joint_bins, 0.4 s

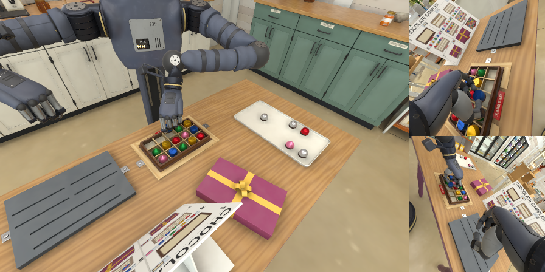R joints 80 70 -60 101 108 -78 -28, 501 -300 179, 0 0 -100, 50 87 0, 0, tips 17 35 107, 18 58 108, 7 43 74, -10 40 66, -21 39 60. L joints 79 27 -88 121 45 -81 72, 462 -6 36, 0 1 -100, -92 39 0, 13, tips 17 -26 107, 17 -65 108, 6 -44 67, -10 -41 60, -22 -41 54. Torso joints 642. Base. Camera 966 -67 515, -64 26 -72, 33 94 4

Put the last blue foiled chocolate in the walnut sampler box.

128 128 128 128 128 128 128 3 128 128 128 128 128 128 128 128 128 128 128 128 128 128 128 125 129 126 128 124 130 128 24 128 128 128 128 128 128 128 128 128 128 128 128 128 128 128 128 128 128 128
